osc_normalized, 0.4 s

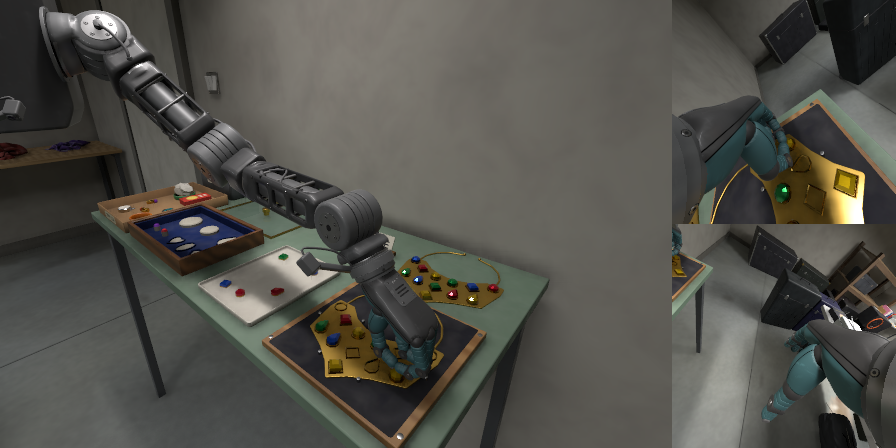R 384 71 204, 0 0 -100, 100 0 0, 96, tips 15 -12 123, 21 106 124, 4 106 125, -13 107 122. L 665 553 21, 1 0 -100, -94 -35 -1, 0, tips 18 -38 106, 20 -52 107, 6 -43 74, -10 -41 66. Base. Camera 948 322 394, -83 40 -39, 44 90 -2

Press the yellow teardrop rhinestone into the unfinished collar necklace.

[0.000, 0.000, 0.000, 0.000, 0.000, 0.000, -1.00, 0.000, 0.000, 0.000, 0.000, 0.000, 0.000, 0.000, 0.000, 0.000, 0.000, 0.000, 0.000, -0.020, -0.003, -0.040, 0.000, 0.000, 0.000, 1.00, -0.001, -0.025, -0.008, 0.000, 0.019, -0.010, 0.001, -0.003, -0.020, 0.000, 0.002, -0.012, 0.000, 0.000, 0.000]
